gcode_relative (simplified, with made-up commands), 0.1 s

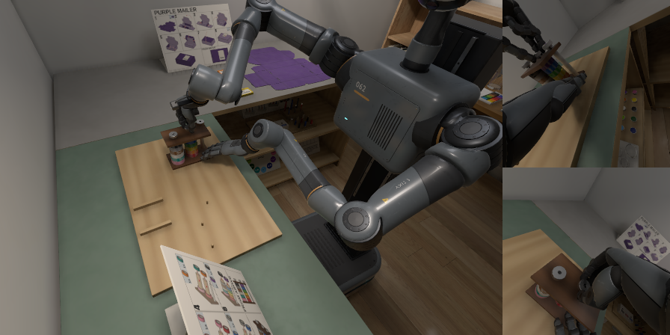R 563 -314 141, 0 1 -100, 19 -98 -1, 17, tips 15 29 123, 25 63 125, 6 61 124, -14 43 56. L 447 -221 7, 4 -4 -100, -69 72 -6, 28, tips 58 -103 74, 33 -143 96, 6 -152 102, -22 -144 97. Base. Camera 707 388 660, -34 -62 -71, -90 44 5

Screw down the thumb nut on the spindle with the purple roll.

T1 G91 G1 X0.0 Y0.0 Z0.0 A0.0 B-0.2 C-11.1 S2.0
T2 G91 G1 X0.0 Y0.0 Z0.0 A0.0 B0.0 C0.0 S12.9
T2 M100 (middle) 0.0 -1.1 -0.1
